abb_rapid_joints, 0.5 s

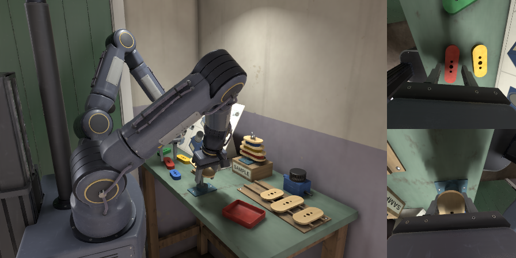R joints -3 53 29 103 -36 37 -48, 415 50 59, -6 35 -94, -98 -19 0, 50. L joints 20 25 -4 120 -33 31 -88, 358 340 36, 0 0 -100, 100 -4 0, 50. Torso joints 486. Base. Camera 68 -819 528, 32 90 -29, 94 -34 -2
T_ROB_R: MoveAbsJ [-3.1,52.6,28.7,102.6,-35.6,37.3,-47.9], vmax, fine, tool0;
T_ROB_R: g_MoveTo 50.0;
T_ROB_L: MoveAbsJ [19.8,25.4,-4.4,119.6,-32.9,31.0,-88.2], vmax, fine, tool0;
T_ROB_L: g_MoveTo 50.1;
Set_torso [485.8];
Set_base [0.0,0.0,0.0];

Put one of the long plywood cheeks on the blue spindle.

T_ROB_R: MoveAbsJ [-3.7,55.5,25.8,103.0,-37.8,33.5,-46.9], vmax, fine, tool0;
T_ROB_R: g_MoveTo 64.0;
T_ROB_L: MoveAbsJ [19.8,25.2,-4.4,119.6,-32.9,31.2,-88.3], vmax, fine, tool0;
